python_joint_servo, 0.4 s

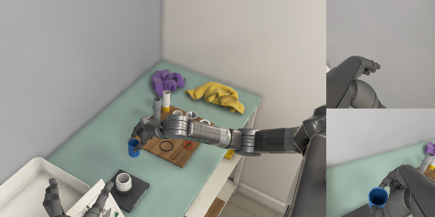R joints 44 18 -36 96 5 -87 94, 609 -140 188, 42 37 -83, 66 -75 0, 23, tips 15 21 124, 15 73 125, 6 45 63, -10 43 56, -22 42 51. L joints 30 38 16 120 69 -54 88, 484 280 520, 42 -89 17, -90 -43 -1, 96, tips 15 12 123, 21 -106 124, 4 -106 125, -13 -107 122, -28 -104 102. Torso joints 363. Base. Camera 139 614 1142, 32 -68 -66, -90 -44 2
right.servo_j([0.762, 0.321, -0.630, 1.677, 0.085, -1.518, 1.641])
right.gripper.move(0.023)
right.move_thumb(0.015, 0.021, 0.124)
right.move_index(0.015, 0.073, 0.125)
right.move_middle(0.006, 0.045, 0.063)
right.move_ring(-0.010, 0.043, 0.056)
right.move_little(-0.022, 0.042, 0.051)
left.servo_j([0.523, 0.659, 0.276, 2.089, 1.200, -0.944, 1.530])
left.gripper.move(0.096)
left.move_thumb(0.015, 0.012, 0.123)
left.move_index(0.021, -0.106, 0.124)
left.move_middle(0.004, -0.106, 0.125)
left.move_ring(-0.013, -0.107, 0.122)
left.move_little(-0.028, -0.104, 0.102)
torso.move(0.363)
base.move(0.000, 0.000, 0.000)

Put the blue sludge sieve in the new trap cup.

right.servo_j([0.775, 0.164, -0.738, 1.553, -0.039, -1.503, 1.740])
right.gripper.move(0.008)
right.move_thumb(0.016, 0.031, 0.122)
right.move_index(0.016, 0.062, 0.123)
right.move_ring(-0.011, 0.042, 0.056)
right.move_little(-0.021, 0.041, 0.051)
left.servo_j([0.526, 0.661, 0.275, 2.091, 1.199, -0.947, 1.534])
